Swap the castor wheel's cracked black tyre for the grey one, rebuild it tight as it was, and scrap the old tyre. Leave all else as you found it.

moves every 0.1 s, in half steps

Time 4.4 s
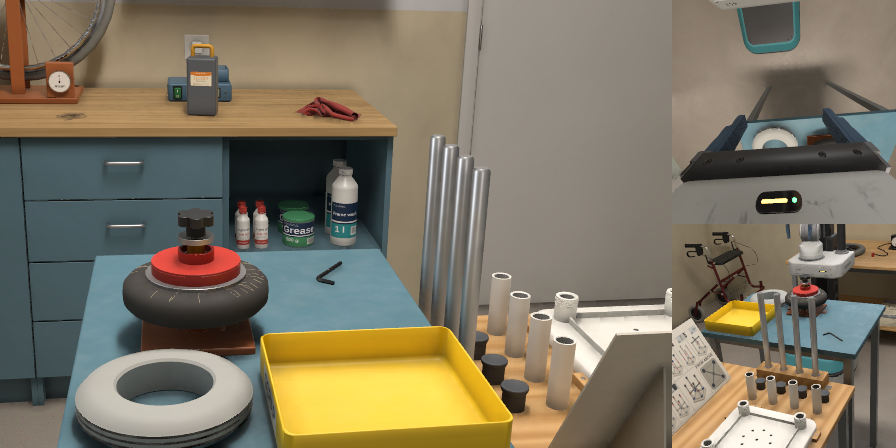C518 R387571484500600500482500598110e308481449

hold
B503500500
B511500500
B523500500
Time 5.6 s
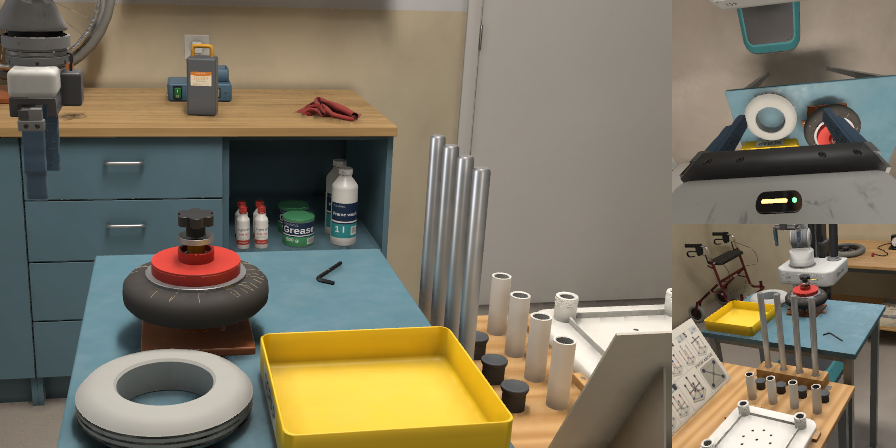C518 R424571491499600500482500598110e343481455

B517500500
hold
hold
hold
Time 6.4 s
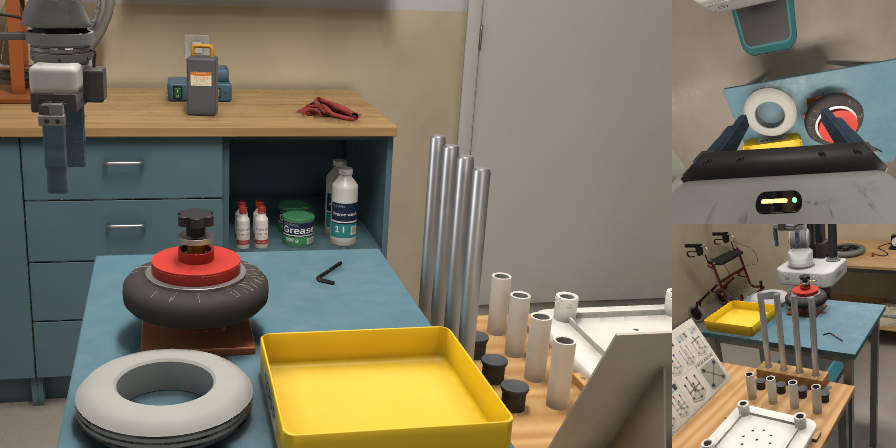C518 R429570494500600500493500600101e349481457

R553496564502564500460
R566500581502584500463
R575502595500596500500
R582504602500602500500
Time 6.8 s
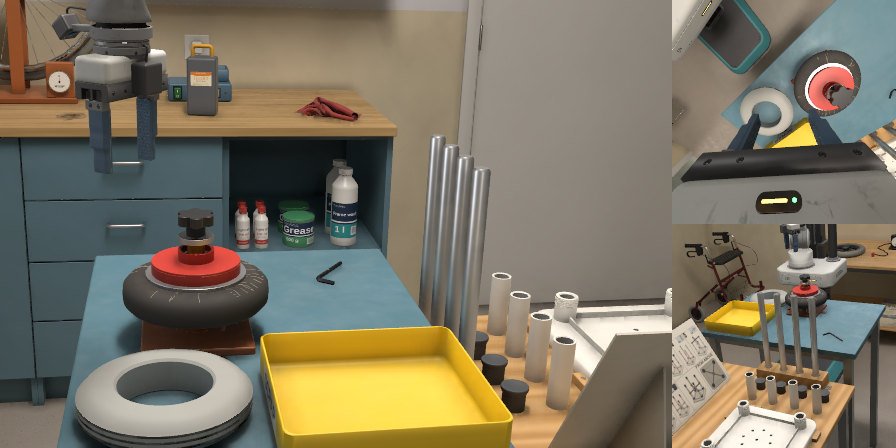C518 R443570512499600499551501586065e365482466

R582508602502602500500
R579516596502600500500
R573522589502592500500
R557532570500572498500
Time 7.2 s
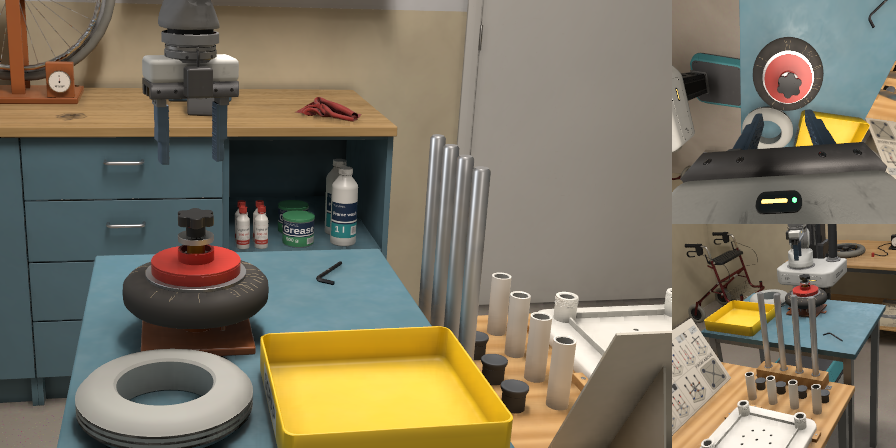C518 R459574531499600500594501535060e383489480

R538538547500550498500
R518534523502526498500
R507526508502510500500
R500514500
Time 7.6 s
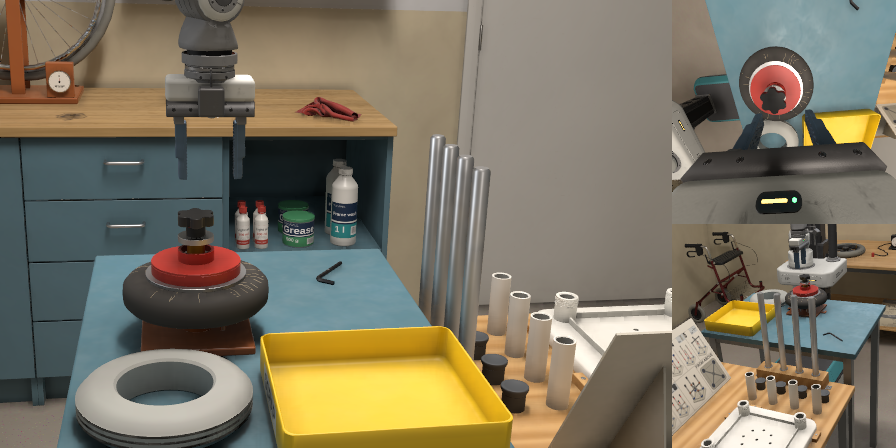C518 R463580535500600500598500518060e390494485

hold
R500500500
hold
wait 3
R490522501
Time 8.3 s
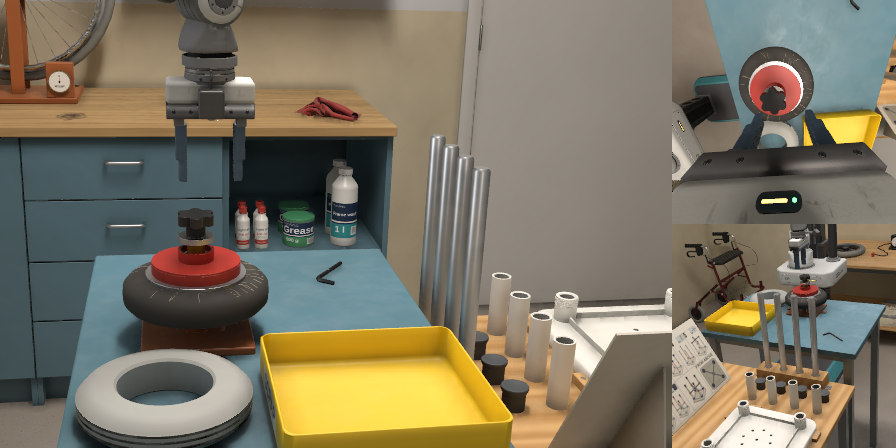C518 R463581536500600500598500519060e390494485

R480544503
R474558506
R476558506
R484552501
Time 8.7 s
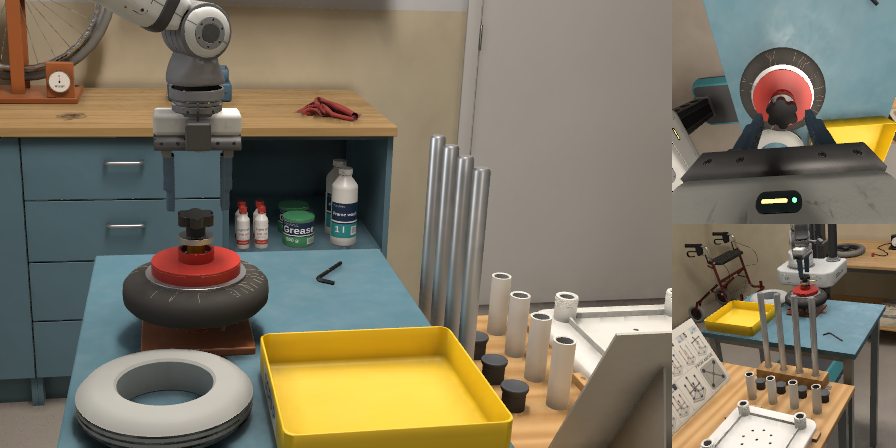C518 R458592536500600500598500519060e390494486

R494542500
R500524500
R502508500500500498474
hold
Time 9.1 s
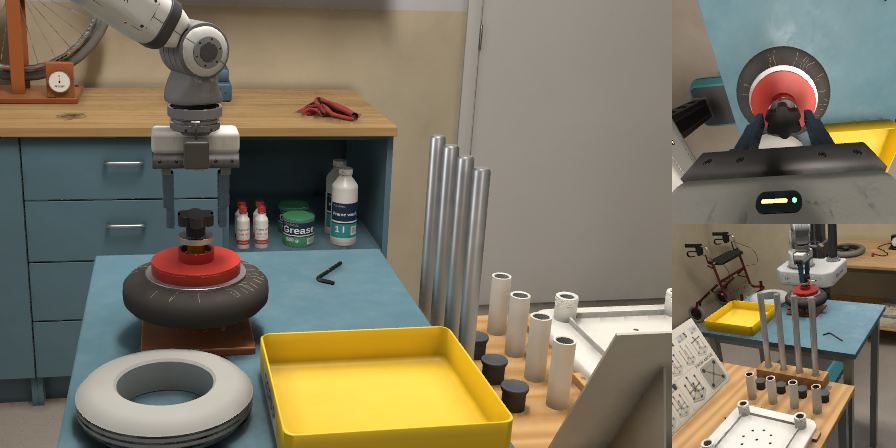C518 R458597536500600500598500519053e391495488

hold
hold
hold
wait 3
R500500500500454500500
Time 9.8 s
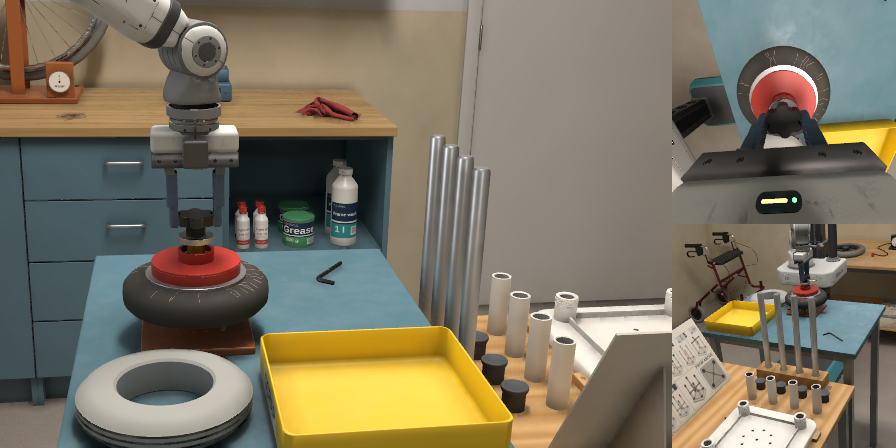C518 R457597536500600500598500519046e391495488

R500498500500408500500
R500498500500386500500
R500498500500386500500
R500498500500384500500
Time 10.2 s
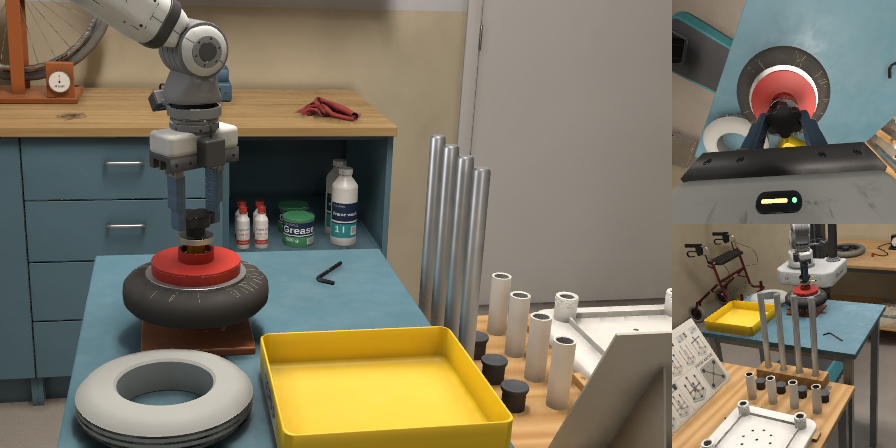C518 R458597536500600500562500578046e391495487

R500498500500384500500
R500498500498384498500
R500498500500384498500
R500498500500384498500
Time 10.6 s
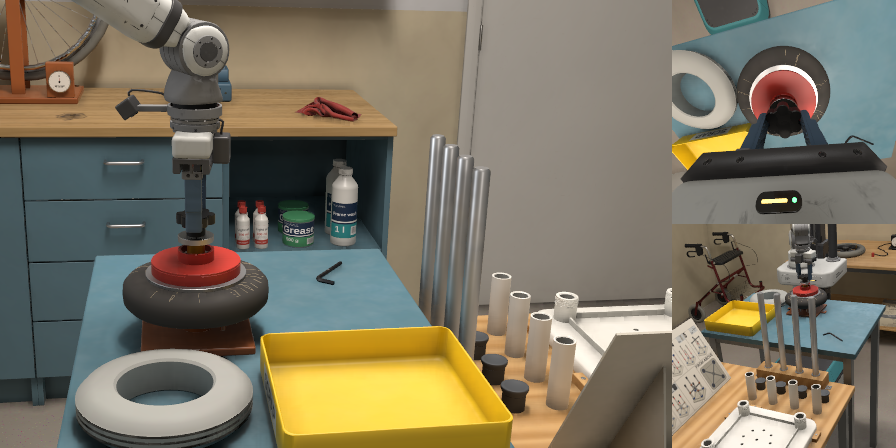C518 R458597536500600500484500599046e391495487

R500498500500384498500
R500498500500384498500
R500498500500384498500
R500498500500384498500
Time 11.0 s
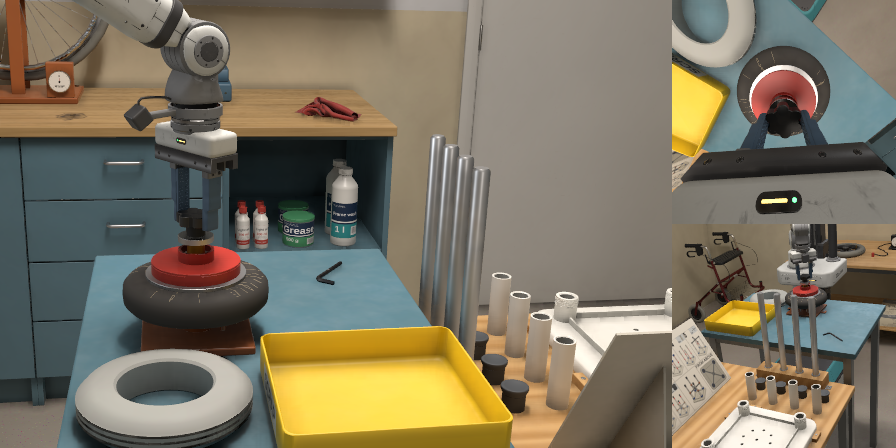C518 R457597536499600500417499556046e391495488

R500498500500386498500
R500498498500386498500
R500498498500384498500
R500498500502384498500
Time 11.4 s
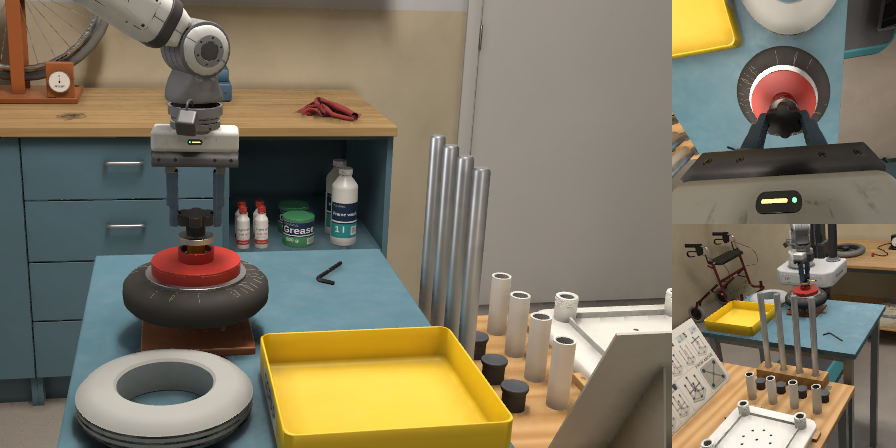C518 R457596536499600499401499488046e391495488

R502498500502384498500
R502498500502384498500
R502498500502384498500
R502498500502384498500
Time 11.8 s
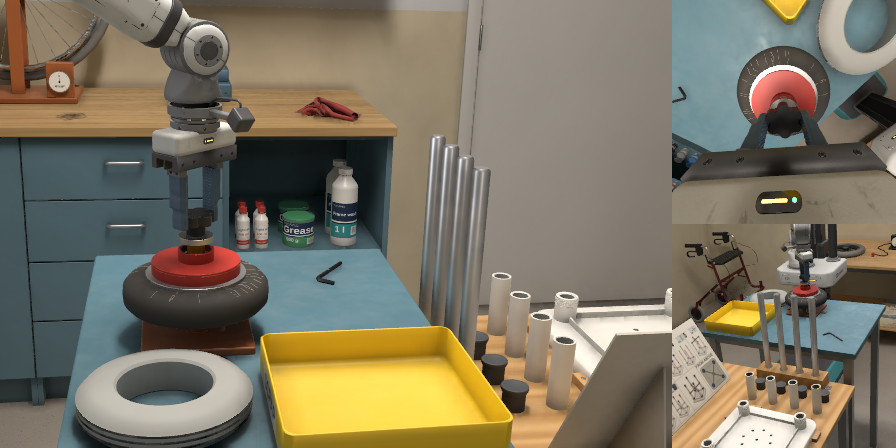C518 R457596536499600499451499413046e391495488

R502498500502384498500
R502498500502384498500
R502498500502392500500
R502498500502430500500
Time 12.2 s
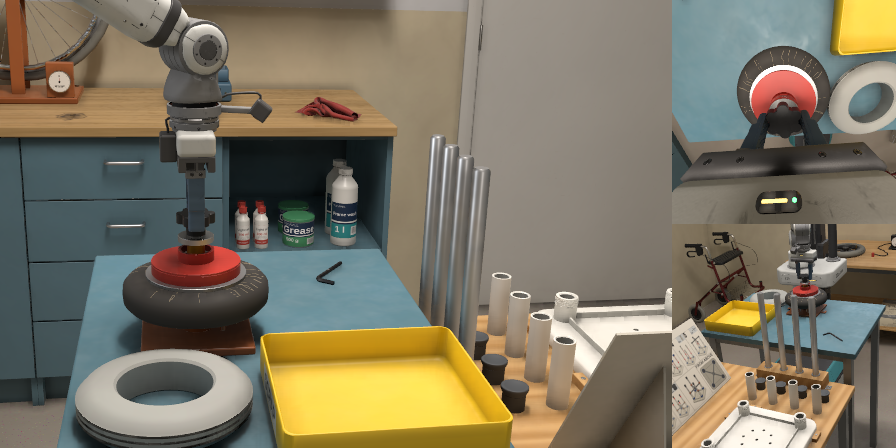C518 R457596536500600499529499404046e391495488

R502500500502472500512
hold
hold
hold
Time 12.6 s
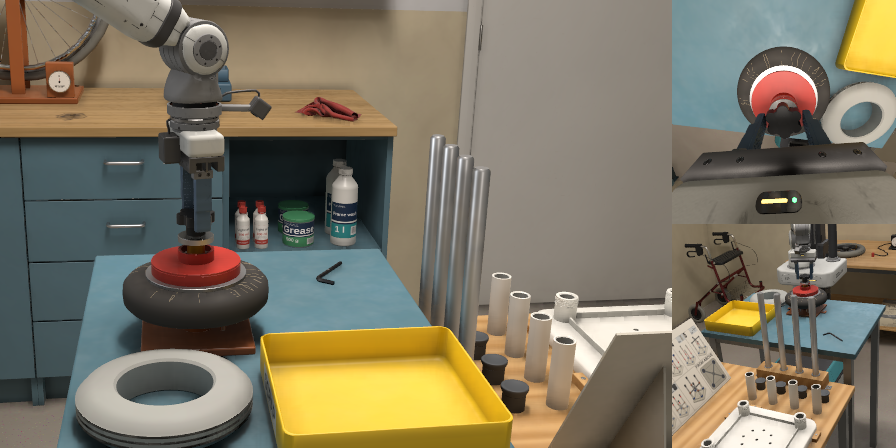C518 R458596536500600499541499409057e391495488

hold
R498498500
R498498500500508500500
R500500500500548500500
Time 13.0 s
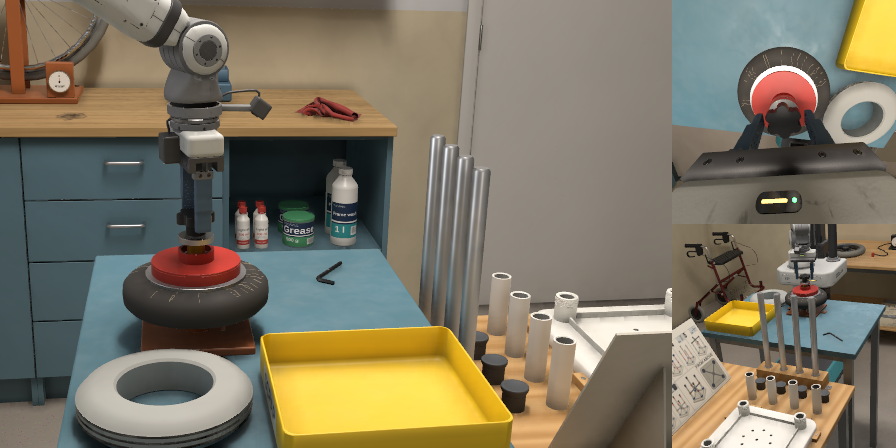C518 R458596536500600500539500408058e391495488

R500500500500594500500
R500500500502618500500
R500500500502622500500
R500500500500622500500
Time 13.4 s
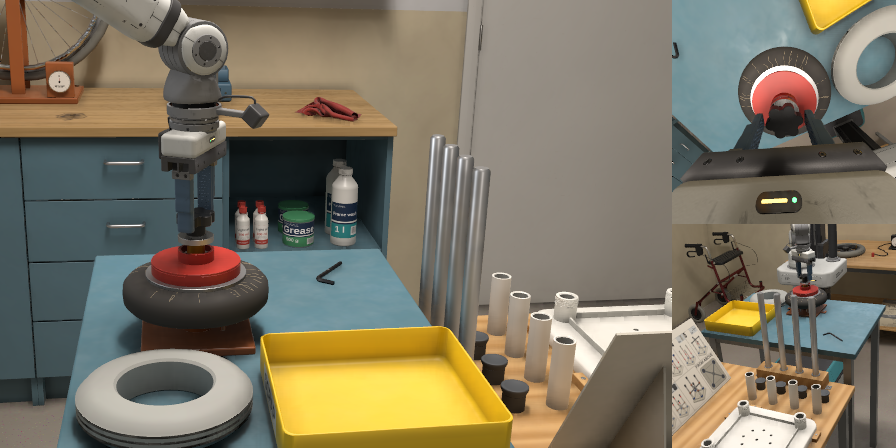C518 R458596536500600500466500406058e391495487

R500500500500622502500
R498498500500622502500
R500498498500624500500
R500500500500624500500
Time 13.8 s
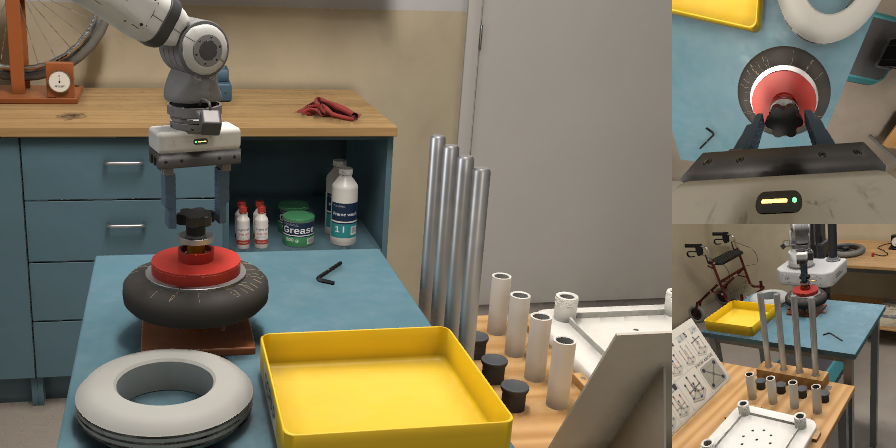C518 R458596536500600500406500466058e391495487

R500500500500622500500
R500500500500622500500
R500498500500622500500
R500500500502622500500
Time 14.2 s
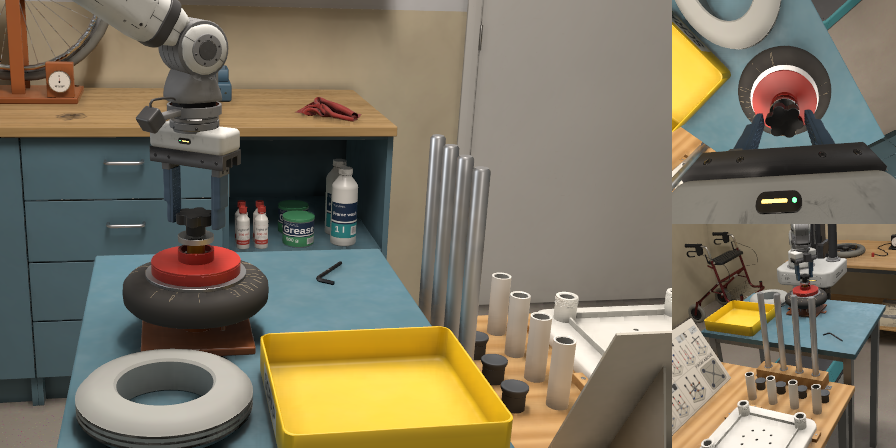C518 R458596536500600500413501550058e391495488

R500500500502622500500
R498500500500624502500
R498498500500624502500
R500500500500622500500
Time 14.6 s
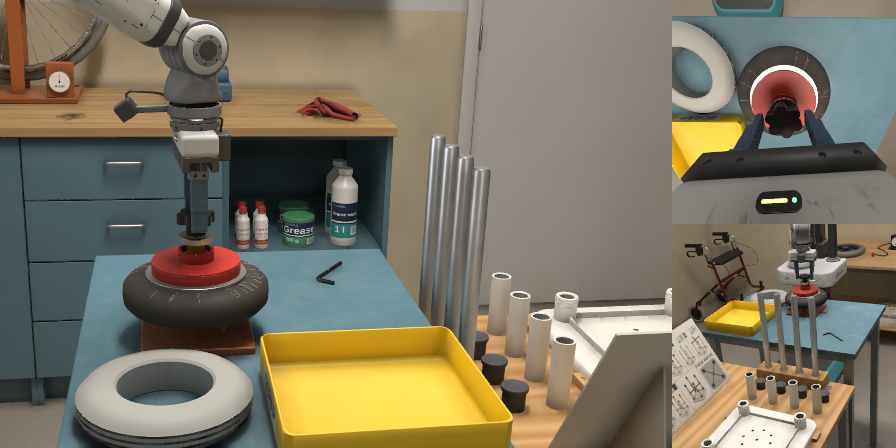C518 R457596536500600500483500599058e391495488

R500500500502622500500
R500500500502622500500
R500500500500622500500
R500500500500622500500
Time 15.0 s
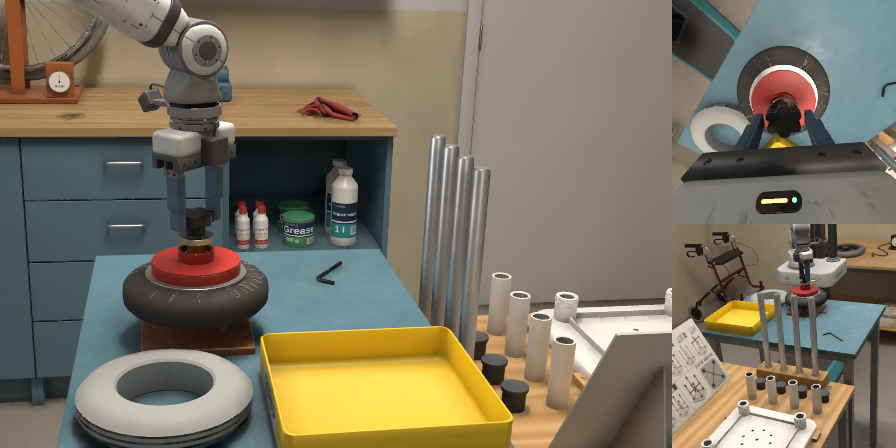C518 R458596536500600500564500577058e391495488

R500500500500622500500
R500498498502624500500
R500498500502616500500
R500500500500574500500
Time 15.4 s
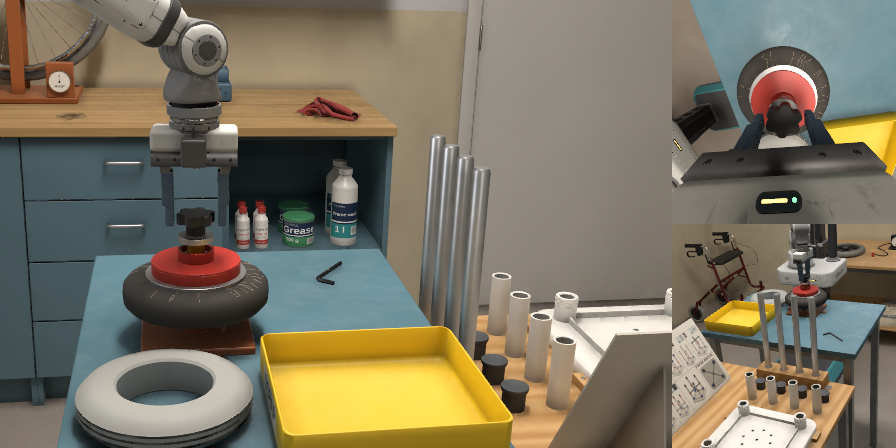C518 R458596536500600500599500511058e391495487

R500500500500528500476
hold
R498498500500500500500
hold
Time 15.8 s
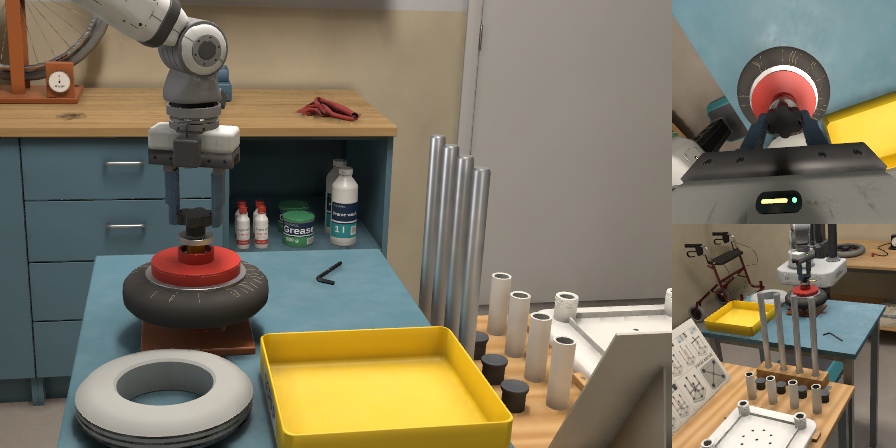C518 R457596536500600500599500489047e391495487

R500500500
hold
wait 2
R500500500500452500500
R500500500500404500500
